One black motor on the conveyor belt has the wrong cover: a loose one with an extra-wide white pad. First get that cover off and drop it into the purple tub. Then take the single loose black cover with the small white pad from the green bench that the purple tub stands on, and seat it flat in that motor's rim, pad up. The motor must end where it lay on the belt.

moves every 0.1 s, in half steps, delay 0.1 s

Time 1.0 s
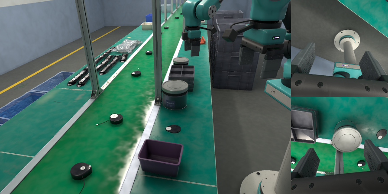C527 R559581510500600500510500401094 L577559385500600500489500599094

hold
R498502492498502500500
R493506480496506500500 L500498498
R489510458492514500500 L500496494
R482514437488522502500 L502494492
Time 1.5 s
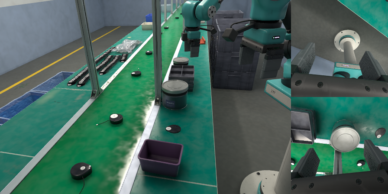C527 R557582503499600496503496400094 L577558384500600500489500599094

R476518423484526502500 L502492490
R474522417482530501500 L502490488
R472520417482530501500 L502490486
R472520421482530501500 L502488486
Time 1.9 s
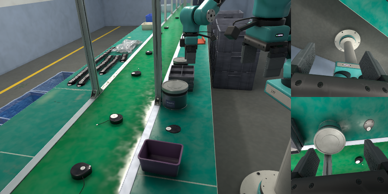C527 R552586488497599485484485403094 L578556382500600501489500599094

R470520423480532501500 L502486484
R470518429480532499500 L501484482
R468518437482532499500 L501484482
R466520441482532497500 L501486482
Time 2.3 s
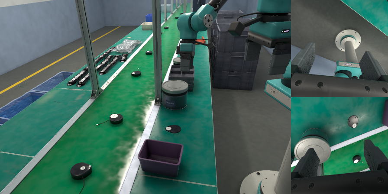C527 R545590472492596473461472412094 L578553378500600501489499599094

R466520445482532497500 L501484482
R467518451484532496500 L501484482
R465516457484532496500 L501486482
R461520461482530497500 L501488482
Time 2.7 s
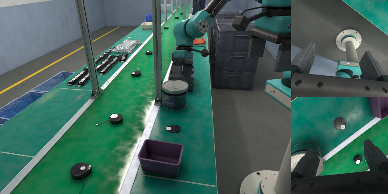C527 R537595460487591462438462431094 L578549374500600501489499599094

R461520467482530497500 L502488486
R461518469482532495500 L502488488
R459518473482532495500 L502490488
R457520479484532494500 L502492488
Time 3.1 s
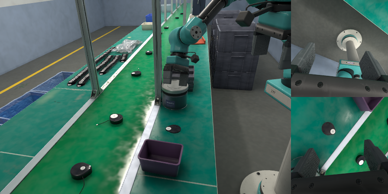C527 R528599454480587454422457453094 L579547371500600501489499599094

R458520485484532494500 L500494492
R458520487482530495500 L500496496
R456518491482530495500 L500498498
R454520495482532495500
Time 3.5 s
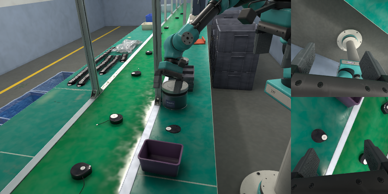C527 R520603451474582449413457475094 L579546370500600501489499599094

R452520497482532495500
R454520501482530495500
R454520505482530495500
R450520507482532495500
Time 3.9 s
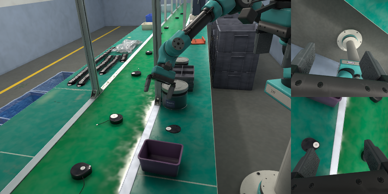C527 R509607452465576445409460503094 L579546370500600501489500599094

R450520509482530495500
R450520513482530495500
R450522515482530497500
R448522518482532497500
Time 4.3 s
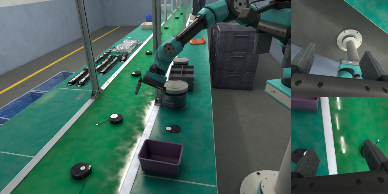C527 R498612454455570444411466529094 L579546370500600501489500599094

R447522522480532497500
R447522522480530497500
R449522524480530497500
R449522526480530499500
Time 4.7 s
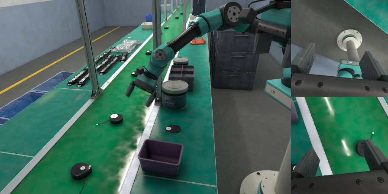C527 R487616459445563446419475553094 L579546370500600501489500599094

R449522528478528499500
R449524528478528499500
R449524530478530501500
R449522530478530501500
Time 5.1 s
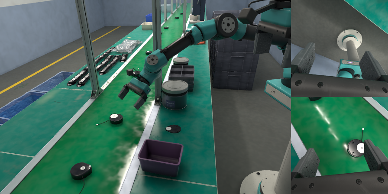C527 R475621465434555449433486573094 L579546370500600501489500599094

R451522531478528501500
R455520529478524503500
R463518521482520503500
R474510515490514502500
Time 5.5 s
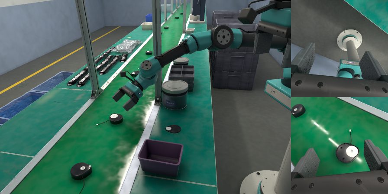C527 R465626471424547455448499586094 L579546370500600501489500599094

R486506508494508502500
hold
hold
hold
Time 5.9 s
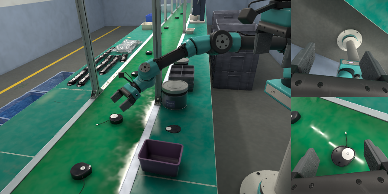C527 R464627472423545456450500587094 L579546370500600501489500599094

R500500498500500500493
R496508498
R492518496500502500500
R488532494500506502500
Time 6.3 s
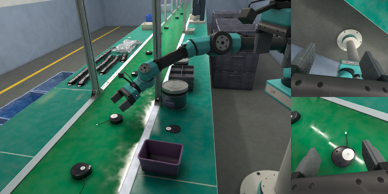C527 R463629472422545457452500587087 L579546370500600501489500599094

R484540490500508502500
R484550490500508502500
R486548492498506502500
R492542498498504502500
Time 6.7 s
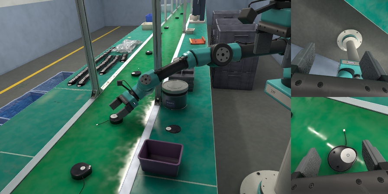C527 R460639470420544460456501590087 L579546370500600501489500599094

R496534500
R498518500
R500512498
hold
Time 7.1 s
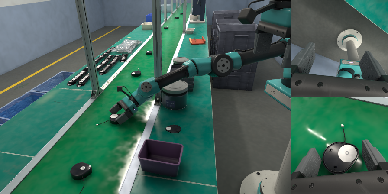C527 R459643470419544461456500590087 L579546370500600501489500599094

hold
hold
hold
R500500500500500500465
hold
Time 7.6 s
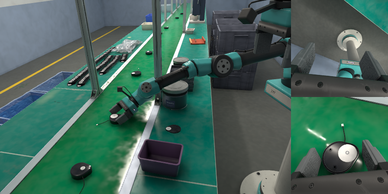C527 R459643470419544461456500590086 L579546370500600501489500599094

hold
hold
hold
hold
R500498500
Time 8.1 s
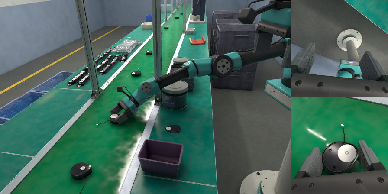C527 R459643470419544461456500590073 L579546370500600501489500599094

R500494500
R500488500
R500478500
R500470500
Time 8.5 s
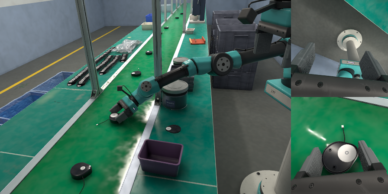C527 R459641470419544461456500590073 L579546370500600501489500599094

R500466500
R500468500
R500474500
R500484500
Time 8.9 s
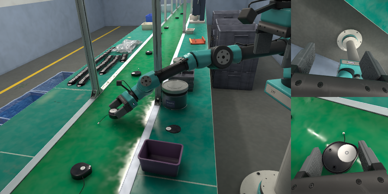C527 R460634470419544461456500590073 L579546370500600501489499599094

hold
hold
hold
hold
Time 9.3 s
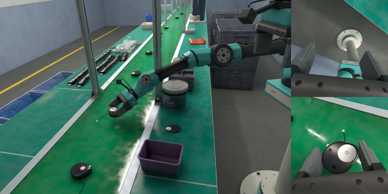C527 R459633470419544461456500590073 L579546370500600501489500599094

hold
R504496496504496500500
R508490490508492500500
R513482480514486500500
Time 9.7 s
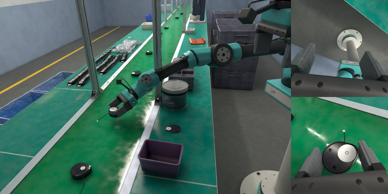C527 R461632468421545459453496588073 L579546370500600501489500599094

R519478471522480499500
R523472465524476501500
R525474465526474501500
R525472465526472501500
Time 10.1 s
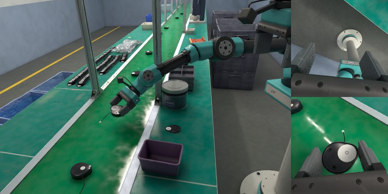C527 R465627462427552455440482578073 L579546370500600501489500599094

R527472463526472501500
R527474465524472503500
R527476465524472503500
R527474463524472505500
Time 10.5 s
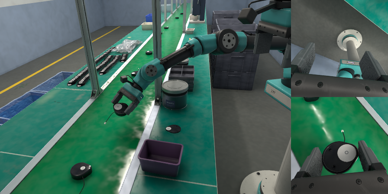C527 R472621453437560451424466556073 L579546370500600501489500599094

R527476463524472505500
R527476465524472505500
R529478467524472505500
R529480467524472505500
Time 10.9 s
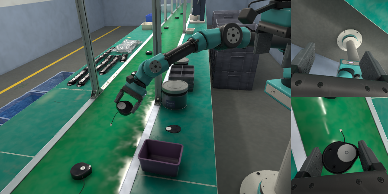C527 R478616446445567450417454531073 L579546370500600501489500599094

R527480467524472505500
R527480467524472505500
R529482467524472505500
R529484465524472505500
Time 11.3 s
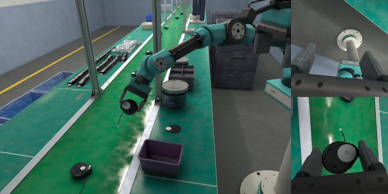C527 R483612439451573452415448507073 L579546370500600501489500599094

R527486467522472505500
R529486467522470505500
R529486471522470505500
R529488469522470505500
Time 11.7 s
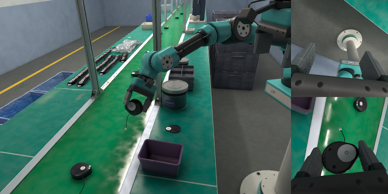C527 R489609432458579455419445479073 L579546370500600501489500599094

R527488469522472505500
R527490469522472505500
R529492469522470505500
R529494471522470505500
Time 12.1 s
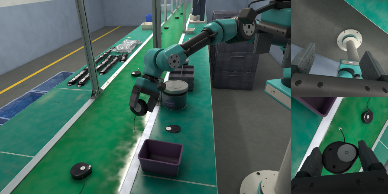C527 R496607425464585461429448453073 L579546370500600501489500599094

R529494471524470505500
R527494471524472505500
R527496471522470505500
R527498471522470505500
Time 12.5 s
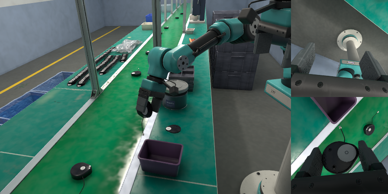C527 R502606419469590469445456430073 L579546370500600501489500599094

R527500471522472503500
R529500469522470503500
R527500471522470503500
R527498473522470503500
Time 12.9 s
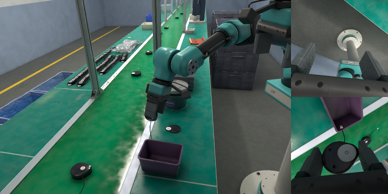C527 R509606412472594479466470411073 L579546370500600501489500599094

R527500471522470503500
R527502471524470505500
R527502471524472503500
R527500471524472503500
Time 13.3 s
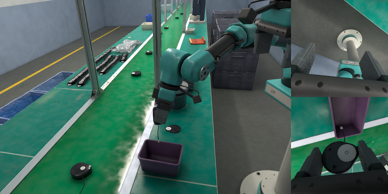C527 R514606407473596488485484402073 L579546370500600501489500599094

R525502469522472503500
R513502470518476509500
R499504472514482516500
R483506470509490524500
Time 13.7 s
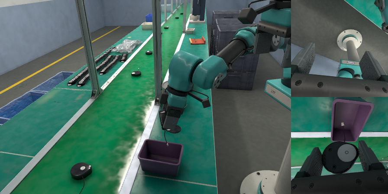C527 R517606400468595497503498400073 L579546370500600501489500599094

R467504473503496532500
R461504475499498536500
R461504477497498538500
R469502483497500540500
